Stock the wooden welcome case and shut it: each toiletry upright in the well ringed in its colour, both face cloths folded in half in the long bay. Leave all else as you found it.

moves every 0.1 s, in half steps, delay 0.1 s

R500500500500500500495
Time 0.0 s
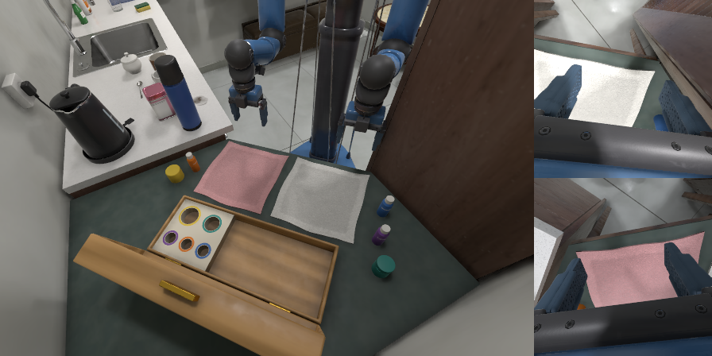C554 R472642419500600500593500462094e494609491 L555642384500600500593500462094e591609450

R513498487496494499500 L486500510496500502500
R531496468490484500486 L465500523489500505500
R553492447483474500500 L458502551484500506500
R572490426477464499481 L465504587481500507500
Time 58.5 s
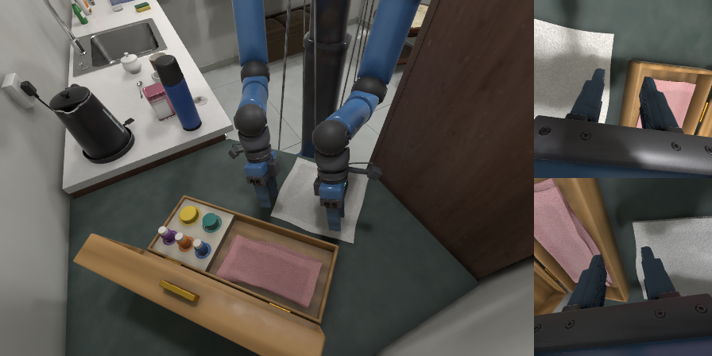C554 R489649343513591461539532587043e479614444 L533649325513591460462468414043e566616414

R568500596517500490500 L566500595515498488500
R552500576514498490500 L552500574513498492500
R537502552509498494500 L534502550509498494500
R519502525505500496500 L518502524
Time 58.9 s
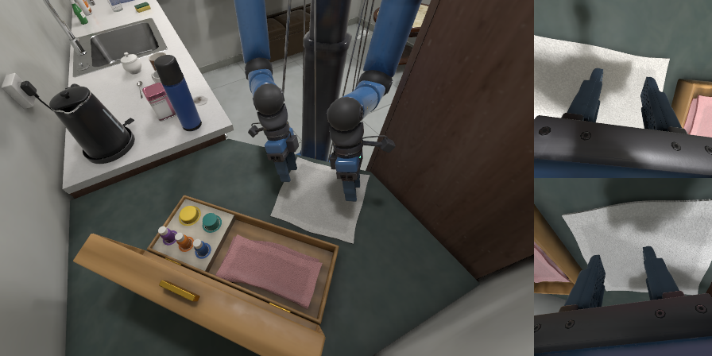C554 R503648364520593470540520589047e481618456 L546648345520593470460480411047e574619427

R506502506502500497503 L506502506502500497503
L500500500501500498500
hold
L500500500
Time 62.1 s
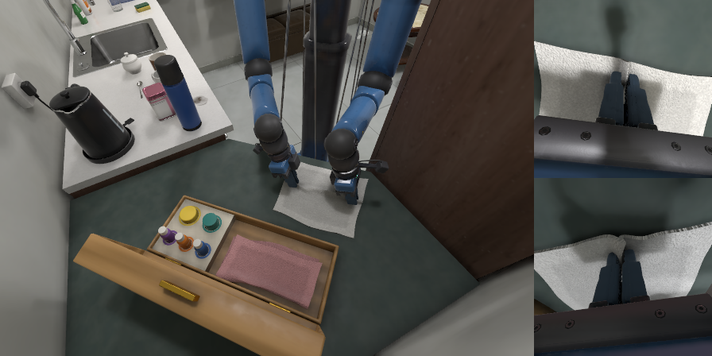C554 R506667367528595487539501592007e481617453 L550668348528595487461499408006e573619425

hold
R499502502 L501500498499500502500
R497478501495500504500 L498476496493500503500
R495450497488500507500 L496448495487500505500
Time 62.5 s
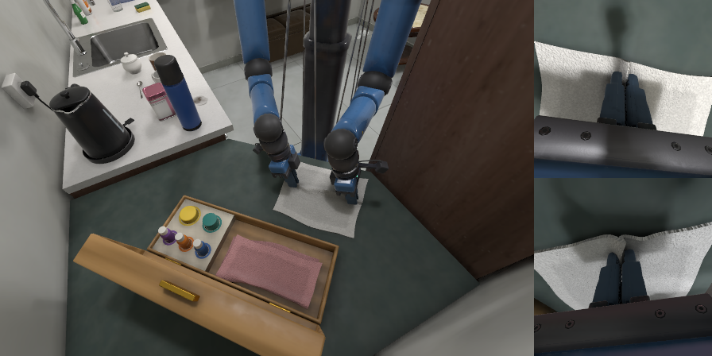C554 R506667367529595487539501592007e480617453 L550667348528595487461499408006e573619425

R493430496484500509500 L493430496483500508500
R492422494482500509500 L492424494482500509500
R490422493479500510500 L490422493480500508500
R487426491479500510490 L488426489480500508500
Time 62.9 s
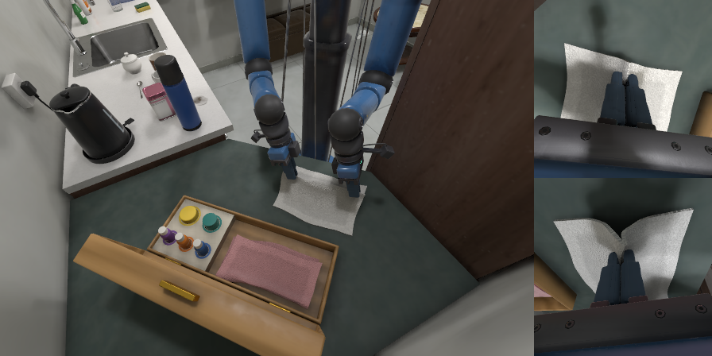C554 R505653366523594476539514591005e481618456 L549653347523594476461486409005e575619427

R478430483479500510500 L478430483479500510500
R466438475481500511500 L467438478481500511500
R447454464482500512500 L448454467482500512500
R431472456484502513500 L431472456484502513500
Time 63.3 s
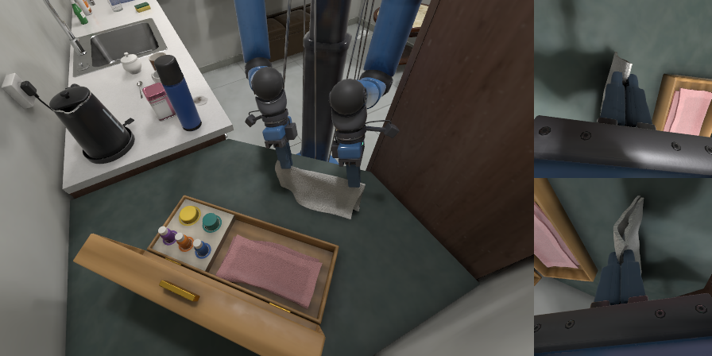C554 R500638362516591461537531588004e481618457 L544638344516591462463469412005e574619427

R425490447487502513500 L425490447487502513500
R425502442488502511500 L427502443488502511500
R434508436488502511500 L436508437489502509500
R445510431489502509500 L445510431490502508500
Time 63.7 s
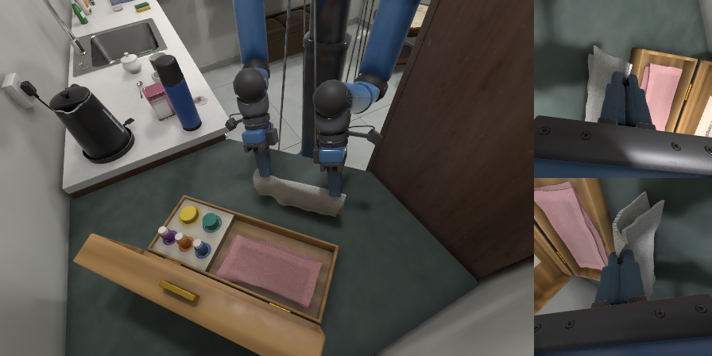C554 R484635351508588452535543584004e479617452 L528635333507587452465457417005e567618419

R456512426490502508500 L456512426490502508500
R462514424490502508500 L464514425492502509500
R467516424491502506500 L469518424493500507500
R470520427491502506500 L471522425494500506500
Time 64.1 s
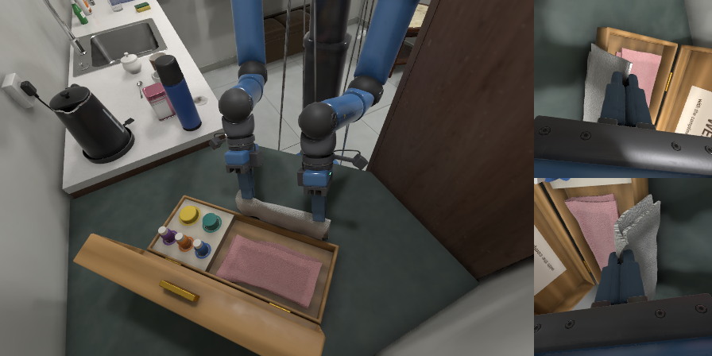C554 R473637335502584446533550580004e476614442 L517637317501584446467449420005e561615409

R473524433 L474524432493502503500
R477526438495500504500 L477526438493502503500
R479528442 L479530442
R479532445494500501500 L479534445496500502500
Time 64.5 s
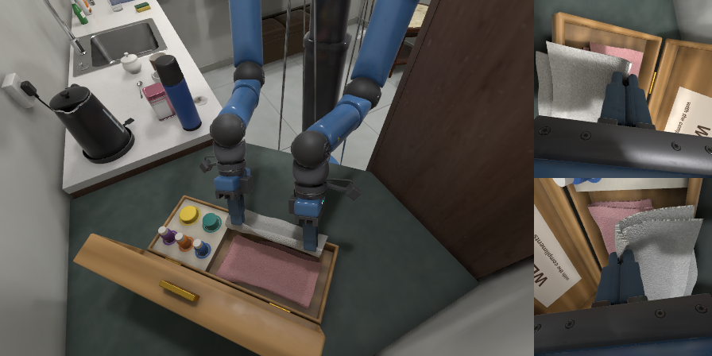C554 R467643319499582443532555577004e474609432 L511642301499582442468445423005e556610400

R480536451 L481536449
R481538456497500501500 L484540456497500501500
R486540464 L487540462
R490542472 L490542472
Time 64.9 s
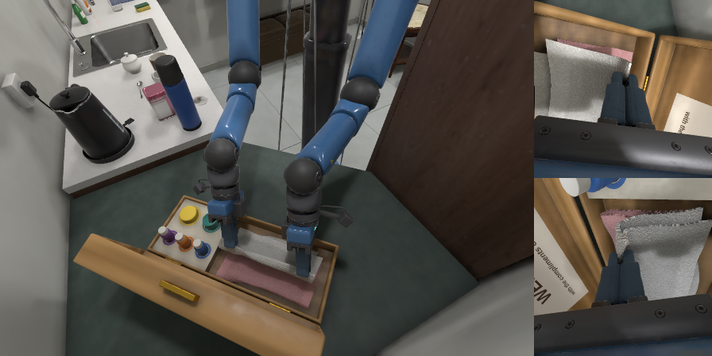C554 R462650308498581441531557576004e472603422 L506650290498580440468443424005e551605392

R491540477 L494540477
R495532482 L495534482
R497518491 L497520491
R498506499
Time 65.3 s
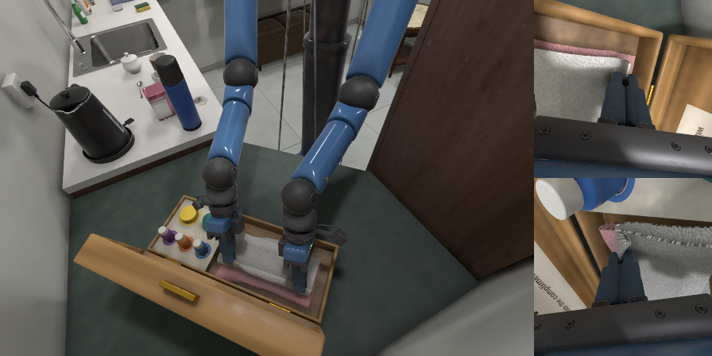C554 R460659302498580441531557576004e471598415 L504659284498580440468443424005e548600386

hold
hold
hold
hold
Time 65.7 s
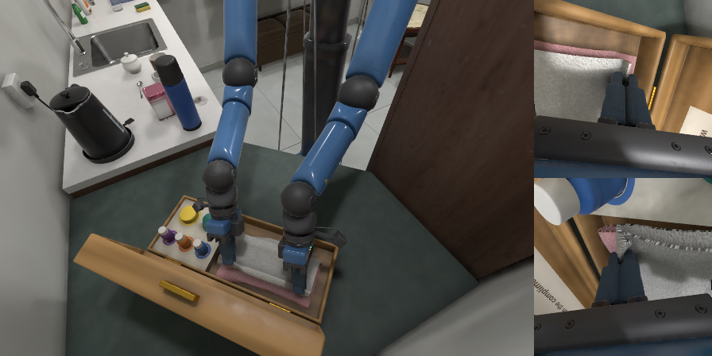C554 R459660302498580440531557576004e471597415 L504660284498580440468443424005e547600385

L501500498
L501500498
L503500499
hold
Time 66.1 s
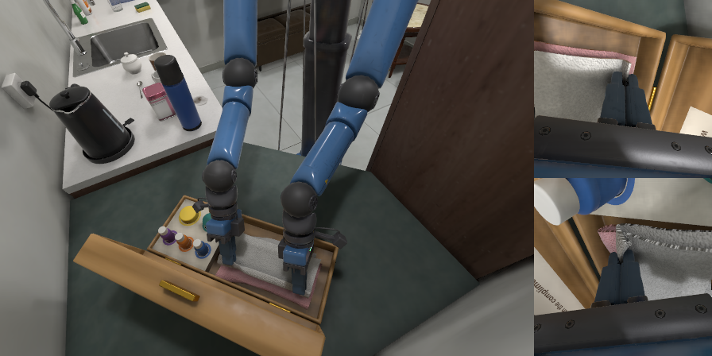C554 R460660302498580441531557576004e471597415 L504660284498580440468443424005e548600385

hold
R500500500
R500500500499502502510 L501500498500500500509
R499500497 L499500497
R499500494500500500516 L499498494500500500515
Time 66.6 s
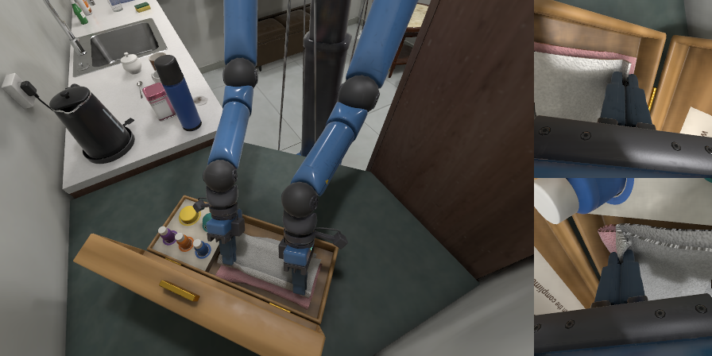C554 R460660302498580440532557576004e471597415 L504660284498580440468443424005e548600385

R497496491 L497494491
R493492486 L493492486
R488488478 L490488479
R490474479 L492478480
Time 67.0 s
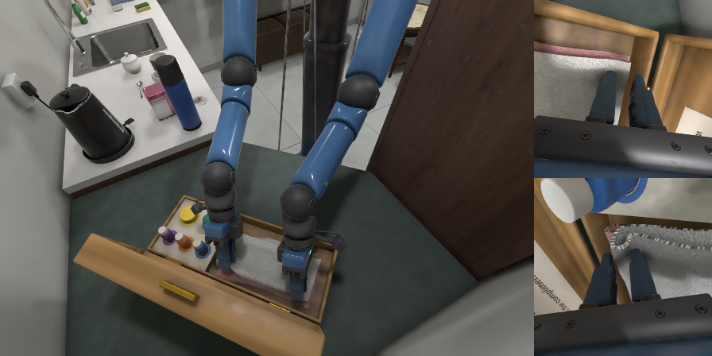C554 R458659299498580440532557576020e470595413 L503659281498580440468443424020e547598383

R497452491 L495464489
R500432500494508494516 L503458509502496501503
R503422507488522485500 L511460529504492505500
R503424509485532475536 L517470550507486507508
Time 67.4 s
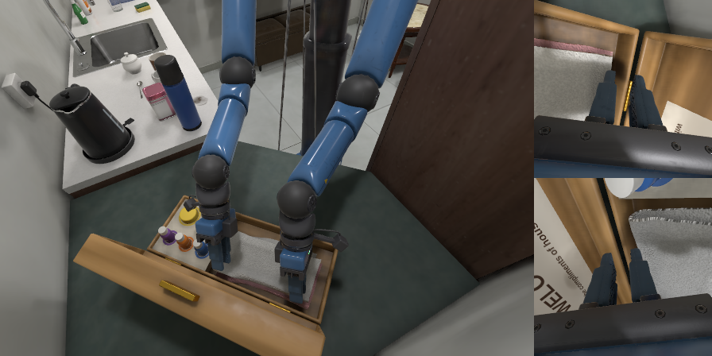C554 R457647297498579438537558572020e470594412 L503651280498581441470443423020e546596382

R502434511481538470500 L521480565512482511500
R498444506481542468535 L526494576515480513514
R500446500481542468500 L529506585517476514500
R497446493480542469517 L530510591517474514520
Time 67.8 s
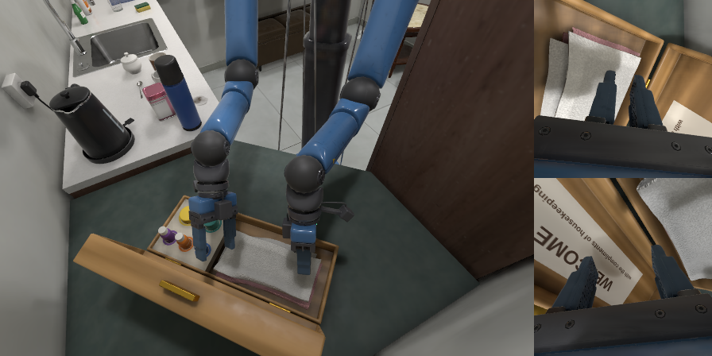C554 R457633299495570429569554549071e471600419 L508648296498586449487449415020e551604391

R496446488478542468500 L531510593516474516500
R496446481478542468506 L533512595516474516514
R494444474481542468500 L534512593519474515500
R492444468481542468500 L530510591519474515506
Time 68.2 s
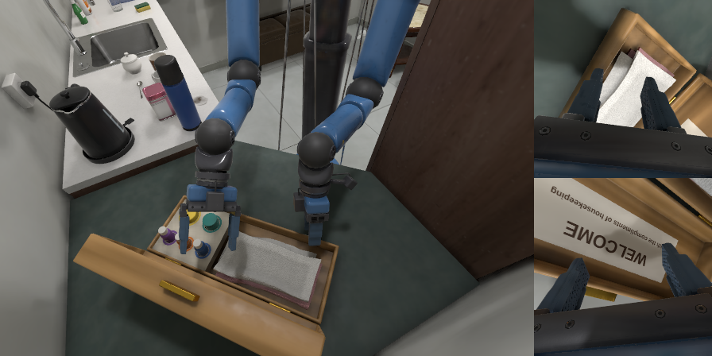C554 R457621296486560421591540515089e472602420 L515650316497591459509460409046e559612404

R491446463480542469500 L529510589519474515500
R492448458480542469503 L528512587517476514505
R491446456481540468500 L527510578515478513500
R491452463483536472500 L521508565512482511500
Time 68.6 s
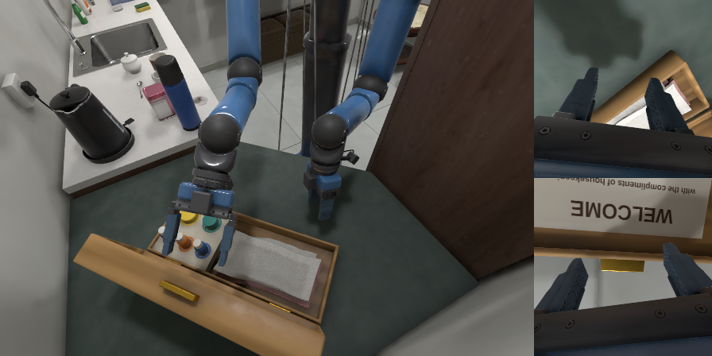C554 R455609287474553419597516480092e474596414 L521652336493595470530474408057e567617416

R493464471486528478500 L515506549510486507500
R496478481492518487500 L510504531507492504500
R498490492496508495500 L504502512
L501500503502500501503
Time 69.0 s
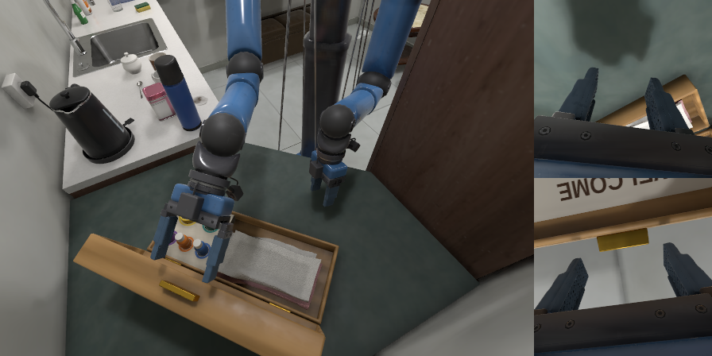C554 R453602281467550420592500462092e476589406 L524653345490596475540481410057e572619423

R499500502
hold
L500500500
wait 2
R493510481
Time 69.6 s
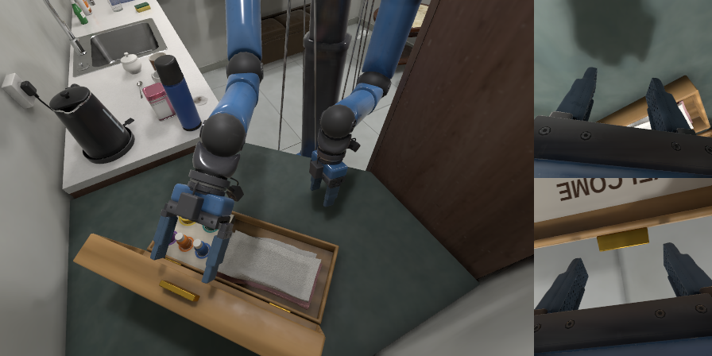C554 R453602281467550420592500461092e476589406 L524653345490596476539481410060e572619424

R484522463500500500470
R482526459
R486524464
R493512478
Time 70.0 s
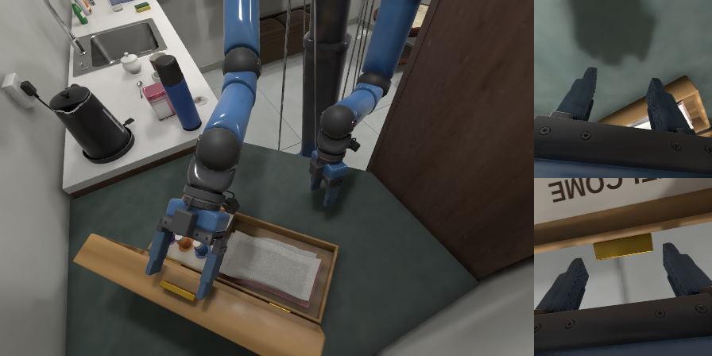C554 R451606275467550420592500461083e474583401 L524653345490596476539481410060e572619424

hold
hold
hold
R497502498500500500490
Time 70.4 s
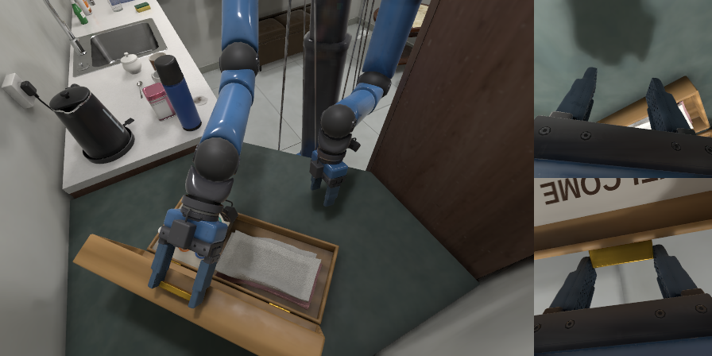C554 R450608273467550420592500462069e474580399 L524653345490596476539481410060e572619424

hold
hold
R502500508
R507496519
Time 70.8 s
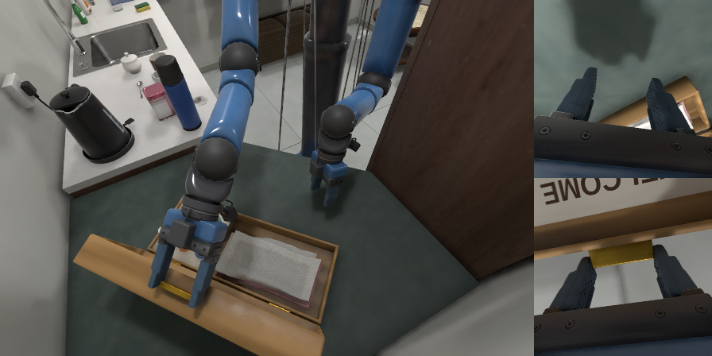C554 R450608272467550420592500462070e474580399 L524653345490596476539481410060e572619424

R513494535
R522492553
R528494572
R534500586
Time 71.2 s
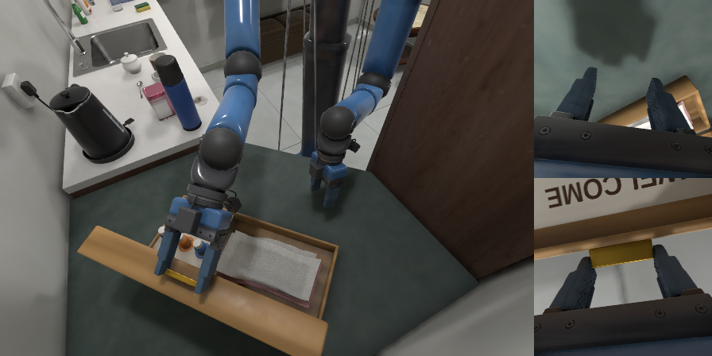C554 R453606279467549419593500462070e475589406 L524653344490597476539482410060e572619423

R537510592
R538520593
R538532591
R535542587
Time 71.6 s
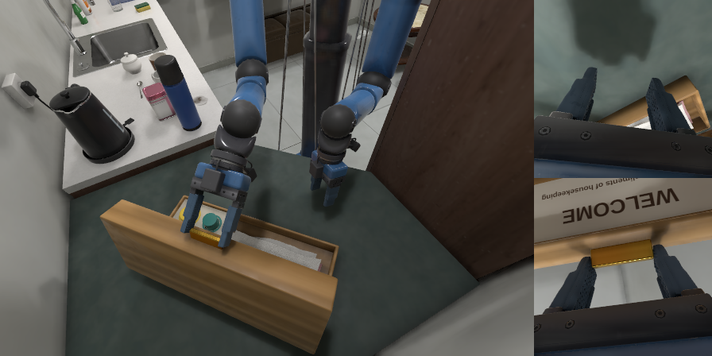C554 R461607298467548419593500462070e479603422 L524653345490596476539481410060e572619424

R533552583
R532562577
R529570571
R527576564
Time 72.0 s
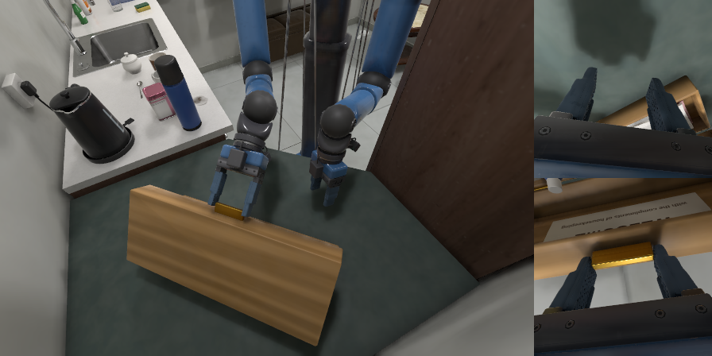C554 R468616317467549419593500462070e481613440 L524653345490596476539481410060e572619424

R523580555
R520582545
R515578534
R514572526
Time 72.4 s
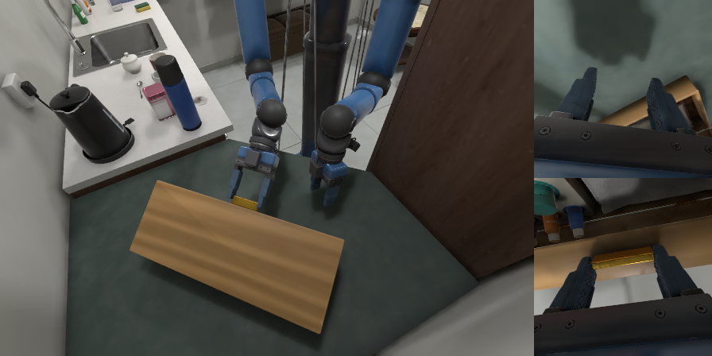C554 R473633330467549420593500462069e481617455 L524653345490596476539481410060e572619424

R509558516
R506546509
R506534506
R503524502
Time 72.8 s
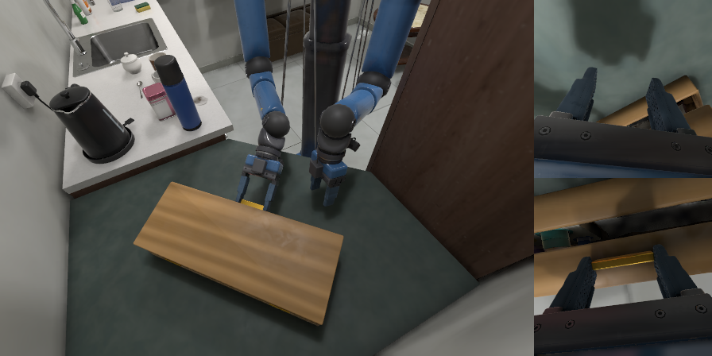C554 R475646335467549419593500462069e481618460 L524653345490596476539481410060e572619424

R502514501
R503508499
R503506499
R503506499
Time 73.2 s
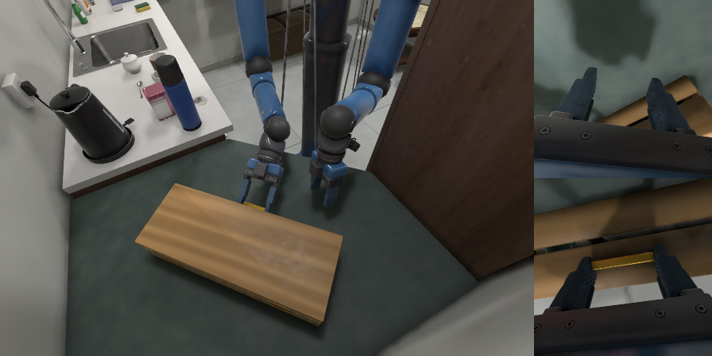C554 R476650335467550420593500462069e481618461 L524653345490596476539481410060e572619424

R503506499
R503504499
R503504499
R503504499
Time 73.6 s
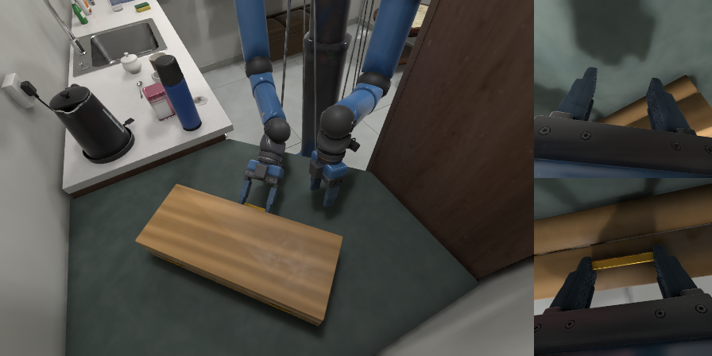C554 R476652335467550420593500462069e481618461 L524653345490596476539481410060e572619424

R503506499
R503508499
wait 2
R503506499501500498518
R503504499
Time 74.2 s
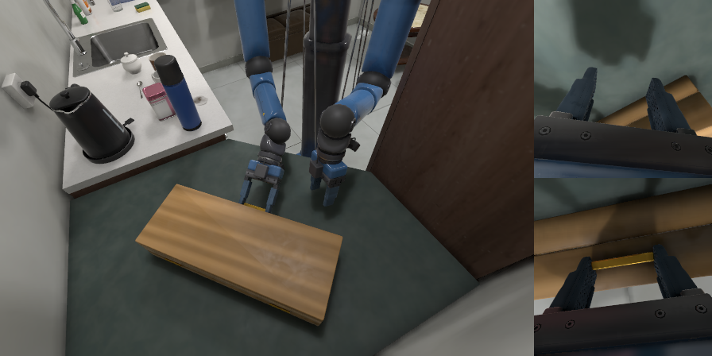C554 R476652335467549419592500462069e481618461 L524653345490596476539481410060e572619424

R503502499
R503498502
R507484519
R515474539
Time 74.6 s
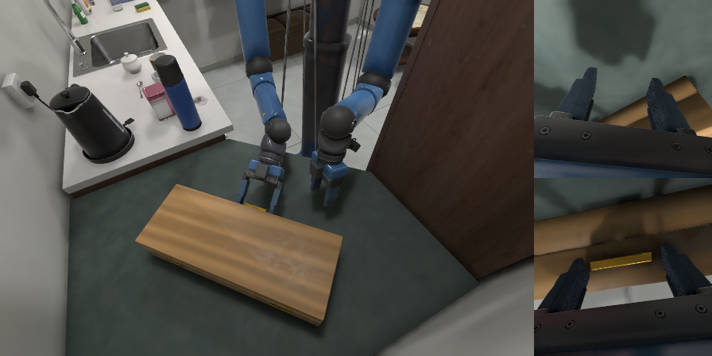C554 R476651336467550420593500462087e481618461 L524653345490597476539482410060e572619424

R520460549
R520448552
R522438553
R521434551
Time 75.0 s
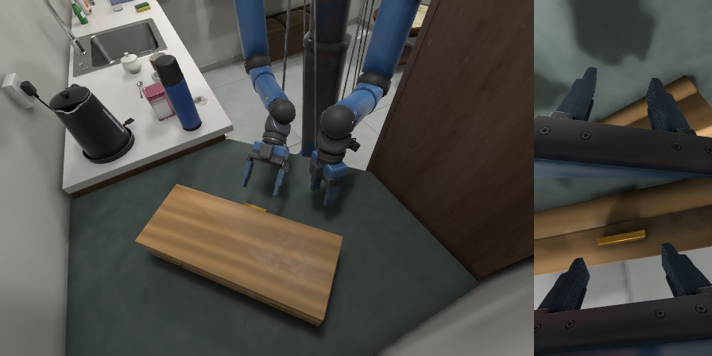C554 R481642347467550420593500462087e479619470 L524653345490596476539481410060e572619424

R518444541
R513460531
R506478516
hold
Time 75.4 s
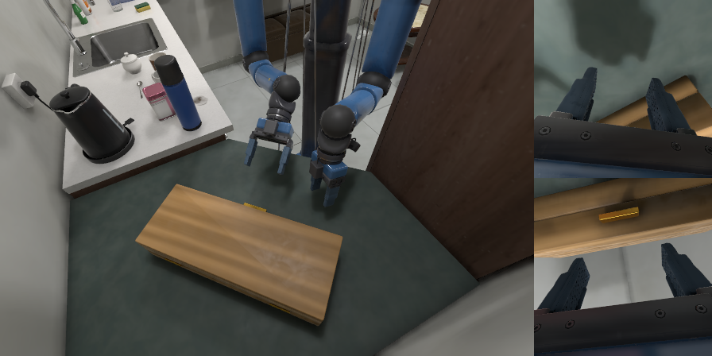C554 R484631355467550420593500462087e478619476 L524653345490596476539481410060e572619424

hold
hold
hold
hold
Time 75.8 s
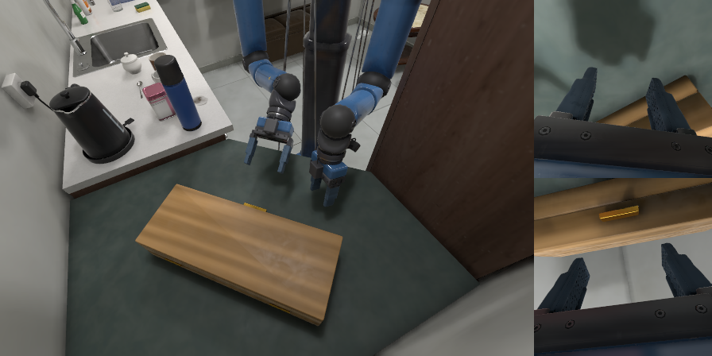C554 R484631355467550420593500462087e477619476 L524653345490597476539481410060e572619424

hold
hold
hold
hold
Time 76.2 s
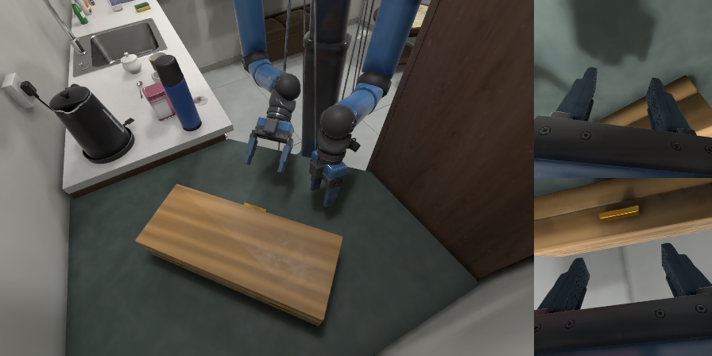C554 R484631356467550420592500462087e477619476 L524653345490596476539481410060e572619424

done
